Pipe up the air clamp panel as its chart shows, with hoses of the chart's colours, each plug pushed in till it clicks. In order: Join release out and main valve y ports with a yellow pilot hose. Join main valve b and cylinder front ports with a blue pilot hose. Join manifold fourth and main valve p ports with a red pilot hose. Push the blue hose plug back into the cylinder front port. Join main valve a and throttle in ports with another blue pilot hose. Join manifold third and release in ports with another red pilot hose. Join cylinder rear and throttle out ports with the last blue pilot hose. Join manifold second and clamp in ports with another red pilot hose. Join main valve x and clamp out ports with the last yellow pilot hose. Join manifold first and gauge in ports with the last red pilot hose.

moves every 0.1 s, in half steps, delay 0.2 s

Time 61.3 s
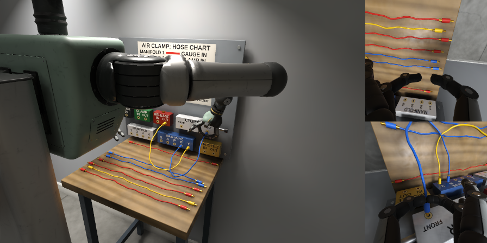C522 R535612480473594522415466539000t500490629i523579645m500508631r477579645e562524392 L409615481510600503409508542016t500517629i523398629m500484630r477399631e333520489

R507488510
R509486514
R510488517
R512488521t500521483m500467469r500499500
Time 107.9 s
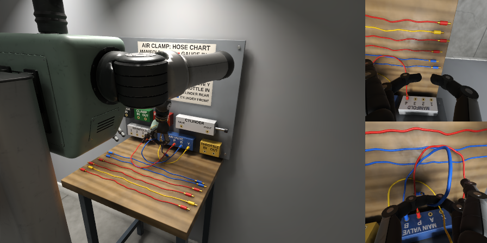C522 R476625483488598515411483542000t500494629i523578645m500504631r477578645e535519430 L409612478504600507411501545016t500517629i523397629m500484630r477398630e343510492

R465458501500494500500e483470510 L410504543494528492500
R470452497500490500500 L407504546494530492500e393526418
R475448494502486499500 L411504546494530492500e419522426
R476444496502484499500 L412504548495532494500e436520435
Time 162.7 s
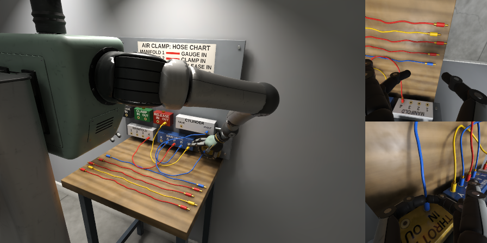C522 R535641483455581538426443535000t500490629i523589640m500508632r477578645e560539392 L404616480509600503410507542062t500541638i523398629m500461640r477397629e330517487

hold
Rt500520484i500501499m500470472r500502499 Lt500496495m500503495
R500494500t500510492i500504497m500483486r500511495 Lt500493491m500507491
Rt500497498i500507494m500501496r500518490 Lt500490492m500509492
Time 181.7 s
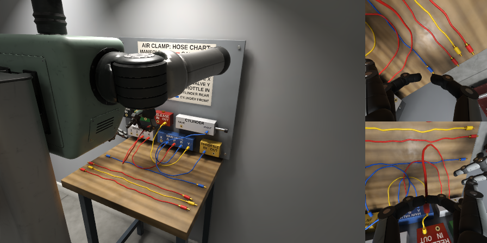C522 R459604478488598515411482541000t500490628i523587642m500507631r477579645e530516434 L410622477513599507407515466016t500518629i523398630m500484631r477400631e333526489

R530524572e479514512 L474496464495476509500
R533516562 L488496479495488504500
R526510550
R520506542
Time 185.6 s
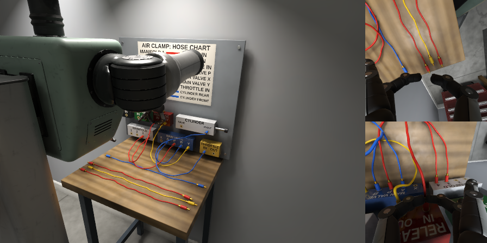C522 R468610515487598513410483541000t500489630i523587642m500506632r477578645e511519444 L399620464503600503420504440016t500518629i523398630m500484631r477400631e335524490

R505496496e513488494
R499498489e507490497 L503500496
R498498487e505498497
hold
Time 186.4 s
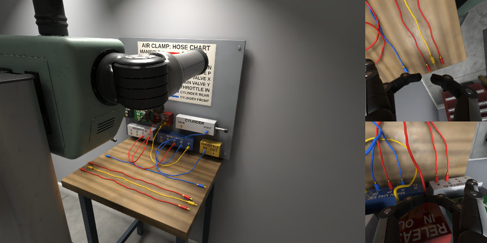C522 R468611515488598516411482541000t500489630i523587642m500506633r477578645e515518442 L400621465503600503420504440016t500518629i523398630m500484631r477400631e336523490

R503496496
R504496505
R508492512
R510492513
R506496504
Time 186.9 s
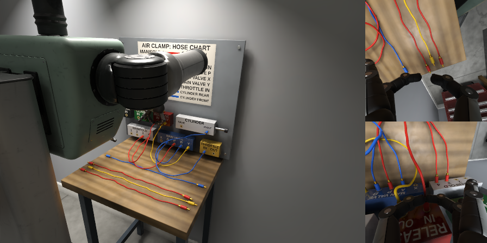C522 R468611515488598515410482541000t500489630i523587642m500506633r477578645e514518443 L400621465503600503420504440016t500518629i523398630m500484631r477400631e336523490

R503498496
R502498495
hold
R502496495
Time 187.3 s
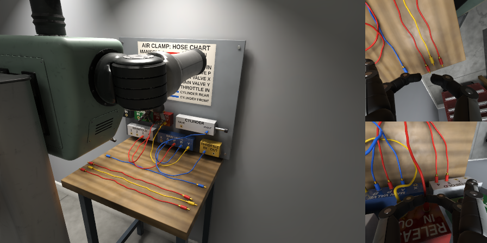C522 R468611515488598515410482541000t500489630i523587642m500506633r477578645e513518443 L400621465503600503420504440016t500518629i523398630m500484631r477400631e336523490

hold
hold
hold
R503496496500500500500t500522482i500504497m500468468r500502499
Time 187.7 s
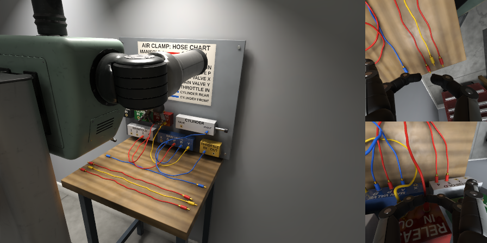C522 R468611515488598516410482541000t500489630i523587642m500506633r477578645e514518443 L400621465503600503420504440016t500518629i523398630m500484631r477400631e336523490

Rt500512490i500508494m500480482r500510495
Rt500499496i500513490m500500494r500516491
Rt500493499m500509498r500519488
Rt500492499m500510498r500516489
R501498497i500506495m500509500r500510492 L501498497
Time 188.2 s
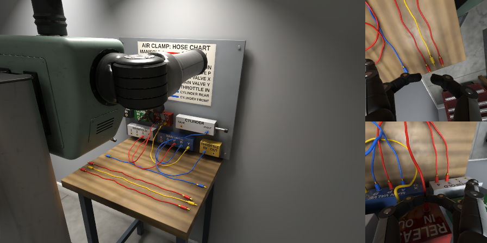C522 R468611515488598515410483541000t500489630i523590639m500507632r477586641e514518443 L400621465503600503420504440016t500518629i523398630m500484631r477400631e336523490

Ri500504497m500504500
R501498497r500501499
R503484492t500498501i500504497r500504496
R500470482i500504496r500504496
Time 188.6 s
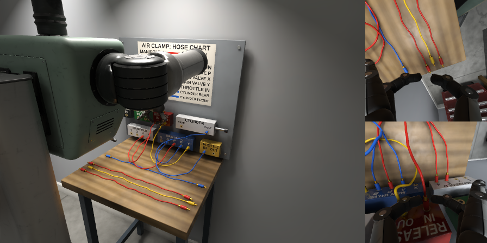C522 R468610515488598515411482541016t500483628i523596635m500517630r477600631e514518443 L400621465503600503420504440016t500518629i523398630m500484631r477400631e336523490

R488466459t500500501i500504496
R474468435m500499500r500502498
R462476419t500501500
R457482410e524492486
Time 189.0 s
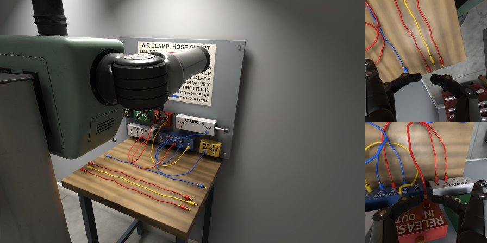C522 R467606511488598516411482541018t500481629i523598633m500517630r477600632e517516441 L400621465503600503420504440016t500518629i523398630m500484631r477400631e336523490

R459490404e521494488
R466496401500504500500e521502488
R496504402498516501500e530490479
R531508406496526502500e546484467
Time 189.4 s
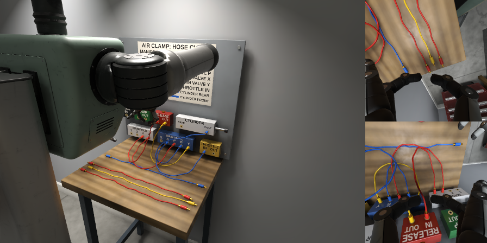C522 R458602493488598516411482541016t500482629i523598633m500516630r477599632e523514438 L400621465503600503420504440016t500518629i523398630m500484631r477400631e335523490

R560510416496534502500e559494457
R576512427496538502500e564502448
R584514434495540503500 L504502503501496502500
R585512436495542503500 L504504509502492499500
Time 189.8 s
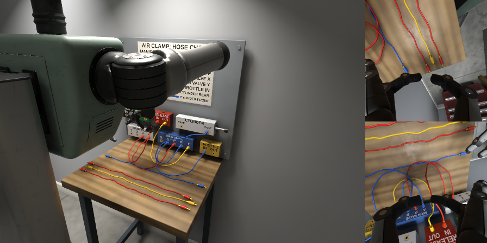C522 R463603473490598517419482556016t500482629i523598633m500516630r477599632e533512431 L400621465503600503420504440016t500518629i523398630m500484631r477400631e336523490

R583512437494542501500e561504433 L508506516502488499500
R581514437496540500500e551486434 L508510523500484500500
R581514437496542500500e550488428 L512514530500482500500
R581518437494544501500e546506425 L513516536502478499500
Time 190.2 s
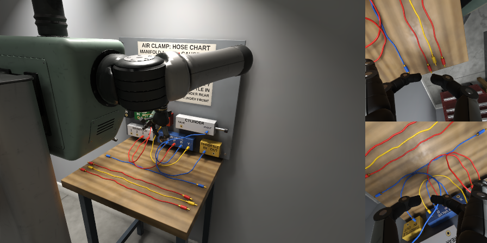C522 R481606459494599515441484579016t500482629i523598633m500516630r477599632e548514417 L401622467503600504424504436016t500518629i523398630m500484631r477400631e336524490

R581526437495548503500e544518420 L515518542502474499500
R575530443496548502500 L518518542502472499500
R568536448494550501500 L517520541502472499500
R564542452494552501500 L515520542502474499500
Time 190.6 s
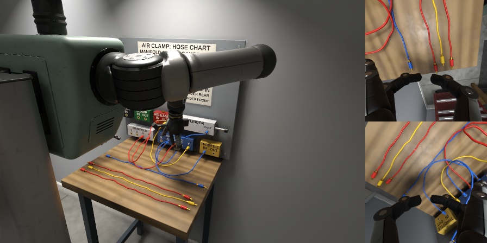C522 R499611446497599513471487595016t500482629i523598633m500516630r477599632e558514400 L403625475502600504435505424016t500518629i523398630m500484631r477400631e337525491

R555546461495552503500 L514522540501478497500
R549550464496552502500 L512526534501482497500
R546552465496552500500 L507530525500488500500
R544554471496548500500 L506530517
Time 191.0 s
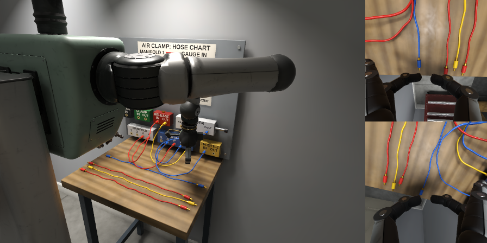C522 R514620436500600509509491599016t500482629i523598633m500516630r477599632e564520385 L407630485502600505451505413016t500518629i523398630m500484631r477400631e340527492

R536560483496538502500 L505530511502498499500
R527562496496526502500 L504526509
R516552506498512501500 L501520506e512506503
R507540510 L500516504500500500500
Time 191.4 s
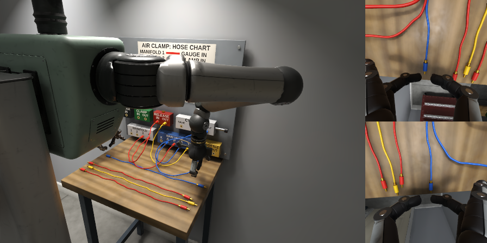C522 R523633430502600505543494590016t500482629i523598633m500516630r477599632e566527378 L409637489502600505456505410016t500518629i523398630m500484631r477400631e342531492

R502520508502500499500
L499500498
hold
R498498496
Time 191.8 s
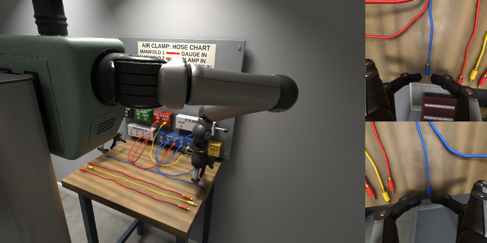C522 R526642432502600504548495588016t500482629i523598633m500516630r477599632e565531380 L410641490502600505457505410016t500518629i523398630m500484631r477400631e344532493

hold
hold
hold
hold
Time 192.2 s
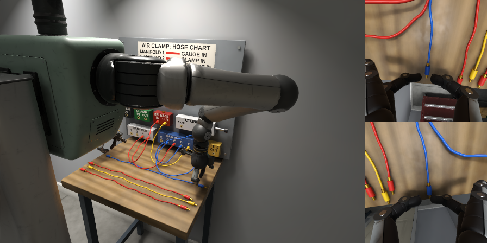C522 R526642432502600505548495588016t500482629i523598633m500516630r477599632e565531380 L410641490502600505457505410016t500518629i523398630m500484631r477400631e344532493

R497498499
R496498500 L497498499
hold
hold
R499498498
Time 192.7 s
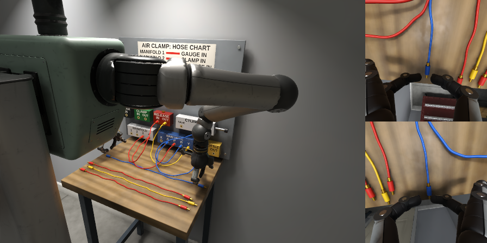C522 R526642432502600505548495588016t500482629i523598633m500516630r477599632e565531381 L410641491502600505457505410016t500518629i523398630m500484631r477400631e344532493

hold
R499500498 L499500498
R497510504 L499510498
R497522508 L503524496
R497530512500498500500 L505534497
R498534514 L505536497500502500500
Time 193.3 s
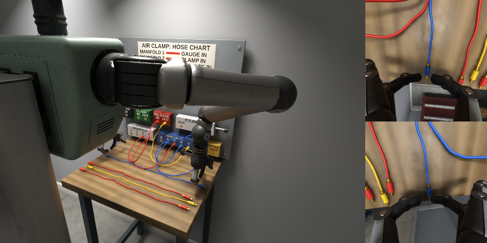C522 R525643433502600505548495588016t500482629i523598633m500516630r477599632e565532381 L410642491502600505457505410016t500518629i523398630m500484631r477400631e344533493

R497532512502498499500e491512524 L504532498
R498526505502498499500 L503526496
R498520501 L500518496
R499514498 L498514496
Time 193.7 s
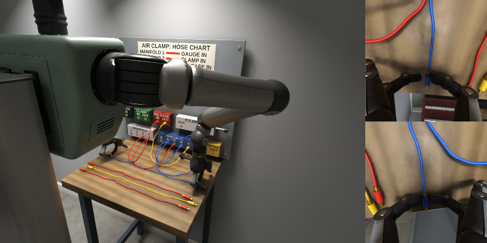C522 R525650436503600505546495588016t500482629i523598633m500516630r477599632e563535386 L411650490502600505456505410016t500518629i523398630m500484631r477400631e347537493

R497506499
hold
hold
R500500500
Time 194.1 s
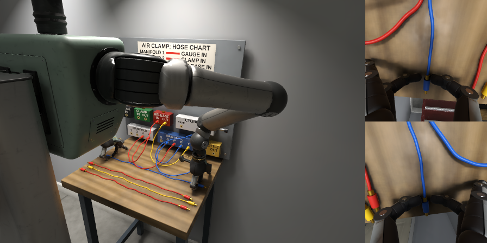C522 R525653436503600505546494589015t500482628i523598633m500516630r477599632e562537387 L411652490502600505456505410016t500517628i523398630m500484631r477400631e347539493

hold
Lt500501501
Rt500500501
hold
Rt500501501m500499501 Lt500499501m500502500r500498498
Rt500504500m500496500 L499502498t500496501m500505500
R500502500m500495500 L499504498m500505500
Rt500504500m500495500 Lt500496501m500505500r500497497
Rt500503500m500495500 Lt500502501m500501500
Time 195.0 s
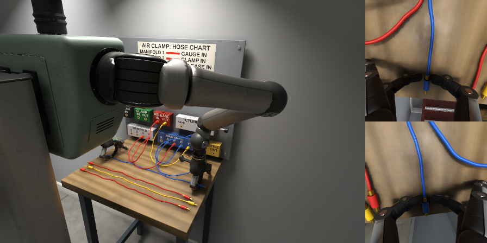C522 R525653436503600505546494589013t500483629i523598633m500515631r477599632e562537387 L411652490502600505456505410013t500517628i523398630m500486631r477400632e348539493

Rt500498501m500495500 L498504501t500495496i500501500m500513492r500498498
Rt500505497i500503497m500488493r500502498 Lt500487491i500503503m500524482r500501501
Rt500513491i500500499m500478482r500499501 Lt500481487i500506505m500529475r500504503
Rt500520486i500497502m500472474r500496503 Lt500482489i500507505m500525480r500506505
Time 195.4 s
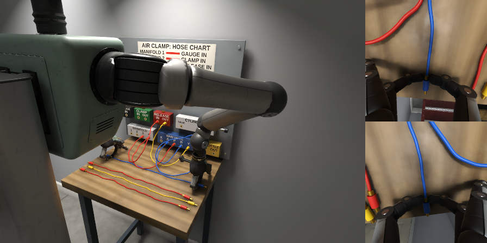C522 R525653436503600505546494589006t500486628i523598633m500510631r477599632e562537387 L411652490502600505456505410007t500515628i523399631m500489630r477401632e348539493

Ri500495504m500474478r500494505 Li500507505r500507505
Rt500517489i500496503m500476482r500494505 Lt500482488i500506505m500526479
R498500496t500518488i500496503m500474480r500493505 Lt500481487i500507505m500527478r500507505
R498498496t500520487m500472477r500495503 L496498495m500528477
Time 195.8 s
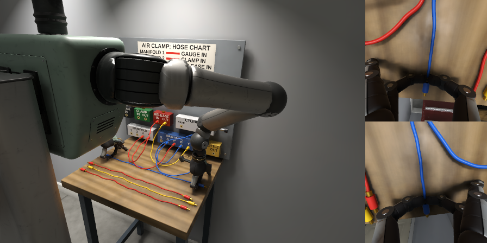C522 R525653436503600505546494589000t500488627i523594637m500506628r477595635e562537387 L411652490502600506456506410000t500512626i523405635m500494627r477405636e347539493

R497484495t500520486i500496503m500471476 L495486494
R497466488498498501500 L493470490t500481487i500507504
R491450480498494501500 L491454480498506501500t500482488i500506504m500528478r500503502
R484442466499488498500t500520486m500470474r500503498 L485446463500512500500t500485491i500506503m500524483r500502501
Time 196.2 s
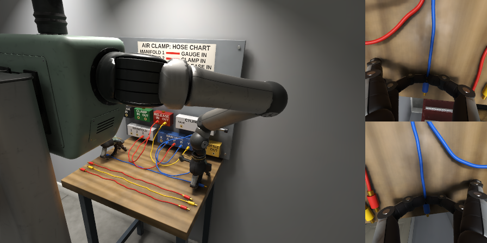C522 R525652436503600505546494589000t500489628i523591639m500507629r477588641e563536386 L411651490502600506456506410000t500511627i523409638m500493628r477409639e347538493

R472450440500474496500 L474454439503524501500t500483489i500505503m500526480e479476497
R461460421500460496500t500520485m500469472e509482467 L467464421504534503500t500485490m500524482r500502501e488482497
R456460417502452495500e508482465 L465466412504540503500t500487492i500503502m500521485r500503502e489488496
R462450434505450496500t500519486i500499501m500471475 L474462417503542501500t500489494i500501500m500518489
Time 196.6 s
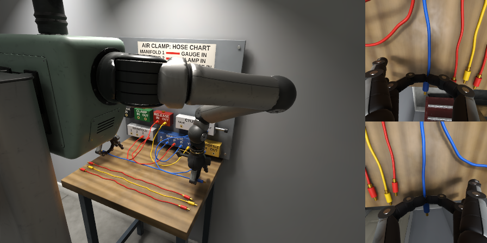C522 R521641429504600506536494593000t500490628i523589640m500507630r477585643e565532380 L408642482503600506447506415000t500510628i523417643m500493630r477413641e342534492

R480432476508454498500t500516489i500498501m500474480r500502498 L504446447503542496500t500492495i500498498m500514491r500500499
R500418518512458501500t500515490m500476482 L533432480503538492500t500494497i500496497m500511494r500496497
R512414545514458502500t500517488m500473478r500503498 L553424504501536488500t500493496i500497498m500512493r500497498
R518426556515458504500t500519485i500498501m500471474r500505497 L560426516501532488500m500513492r500501500
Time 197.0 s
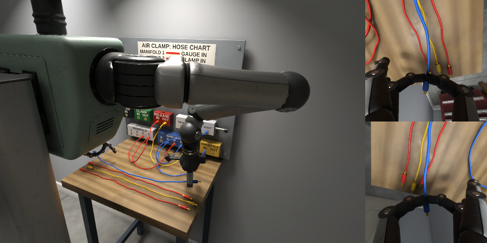C522 R514630416504599511502489599000t500490628i523588641m500507631r477585643e567527371 L404633466505600508424509435000t500511629i523419644m500493631r477416643e340531492

R525450563515454504500t500521484i500497501m500468471 L565430516501530488500t500492495e516456506
R533478571516450501500t500519485i500497502m500470474 L572434512500532487500t500491495i500501501m500514491e526456508
R539514574515448499500t500521484i500497502m500468471 L582446510503536488500i500502501m500515490r500503501
R542540575513448499500t500520485i500496502m500469473e499508522 L589458507504538489500t500490494i500503501m500516490r500503502
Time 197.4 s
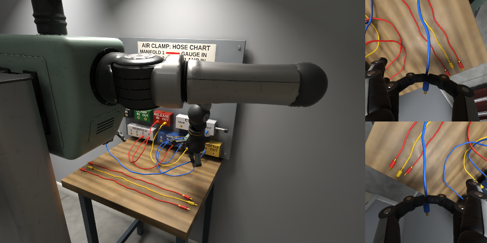C522 R518615428496597522470478593000t500490629i523585642m500507631r477586642e567521360 L416617469515599507412517456000t500511629i523416642m500493631r477415642e343522493

R546554574513450498500t500520484i500499500m500469472 L591472501505538491500
R546556574513450499500t500521483m500468470 L594482498505538491500i500503501m500517488r500503502
R544558570513450499500i500499500 L596488492505540491500
R541556569513454498500i500497501e495514564 L596488492505540491500t500489493i500503502r500503501
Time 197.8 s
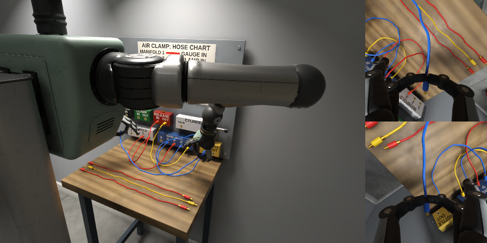C522 R527621444486595528438470572000t500490629i523581644m500507631r477588641e567523363 L435607470524597504405525483000t500511629i523419643m500493631r477418643e353516496

R536550563510464498500 L596488492505538491500e575496504
R531540556507476497500i500497501 L592488494505538491500e573494501
R522536547505486497500 L590488495505536491500
R517532541 L582490495503534492500r500501500
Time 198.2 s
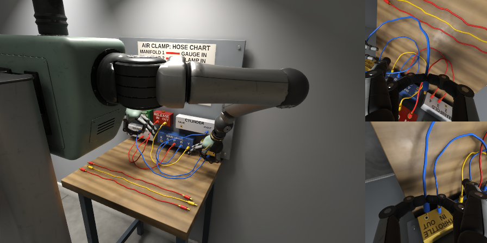C522 R536634460478593529418466546000t500490629i523580644m500507631r477588641e566526376 L457605469530595499405530512000t500511629i523421645m500493631r477421645e370516498

R514524533t500520484m500469472 L561492493504526494500
R512518530500500500500t500517488i500497502m500473478r500499500 L542492496503518496500
R506508517t500514490i500494503m500477483r500498501 L519496498501510497500
Rt500511493i500495502m500482488
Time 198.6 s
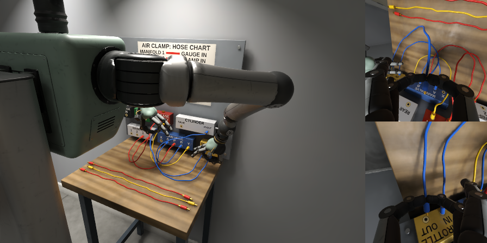C522 R541641469476593530415466539000t500490629i523578645m500507631r477588641e564530386 L475603468534594494413534536000t500511629i523422645m500493631r477423645e383515498

Ri500499500r500503498
Ri500502499r500505497
R497498499i500504498
hold
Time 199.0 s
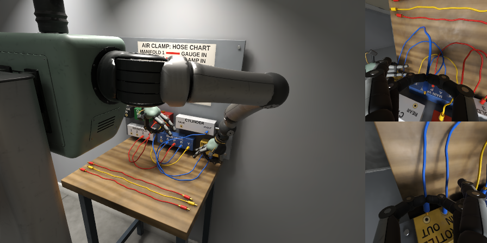C522 R542643471476592530415466539000t500490629i523573647m500507631r477582644e563531388 L478603468535594493415535540000t500511629i523422645m500493631r477423645e385515498

hold
hold
hold
hold
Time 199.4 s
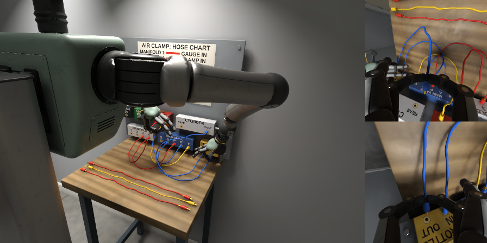C522 R542643472476592530415466539000t500490629i523576645m500507632r477586642e563531388 L478603468535594493415535540000t500511629i523422645m500493631r477423645e385516498

hold
L495498498
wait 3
R505496506
R513494514
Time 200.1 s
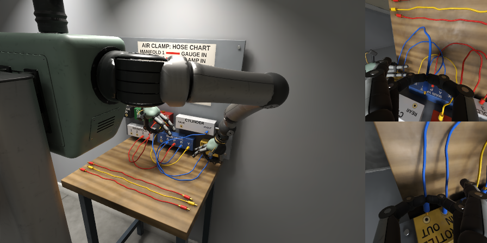C522 R542643471476592530415466539000t500490629i523577645m500507632r477586642e563531388 L478603467535594493415535540000t500511629i523422645m500493631r477423645e385515498

R510496517
R505500515
R502504513
R501504511 L497498499
